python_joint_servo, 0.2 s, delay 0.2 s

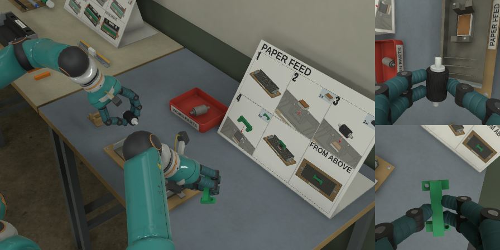R joints 101 91 -47 127 71 -83 112, 559 -275 153, 64 -4 -77, 49 -75 45, 8, tips 0 -13 144, 12 11 145, -12 12 146. L joints 110 54 -49 116 -112 101 -98, 550 69 130, 50 -10 -86, -86 -6 -50, 22, tips 0 19 145, 12 -20 146, -12 -20 146. Torso joints 322. Base. Camera 91 -880 957, 44 64 -63, 83 -56 1
right.servo_j([1.768, 1.594, -0.820, 2.209, 1.247, -1.454, 1.954])
right.gripper.move(0.008)
right.move_thumb(0.000, -0.013, 0.144)
right.move_index(0.012, 0.011, 0.145)
right.move_middle(-0.012, 0.012, 0.146)
left.servo_j([1.917, 0.939, -0.848, 2.029, -1.949, 1.763, -1.718])
left.gripper.move(0.022)
left.move_thumb(0.000, 0.019, 0.145)
left.move_index(0.012, -0.020, 0.146)
left.move_middle(-0.012, -0.020, 0.146)
torso.move(0.322)
base.move(0.000, 0.000, 0.000)

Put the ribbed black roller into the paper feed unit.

right.servo_j([1.772, 1.594, -0.817, 2.208, 1.250, -1.456, 1.952])
right.gripper.move(0.000)
right.move_thumb(0.000, 0.013, 0.131)
right.move_index(0.012, -0.013, 0.131)
right.move_middle(-0.012, -0.012, 0.134)
left.servo_j([2.157, 0.677, -1.101, 1.593, -1.735, 1.738, -1.714])
left.gripper.move(0.007)
left.move_thumb(0.000, 0.000, 0.137)
left.move_index(0.012, -0.005, 0.141)
left.move_middle(-0.012, -0.004, 0.140)
torso.move(0.321)
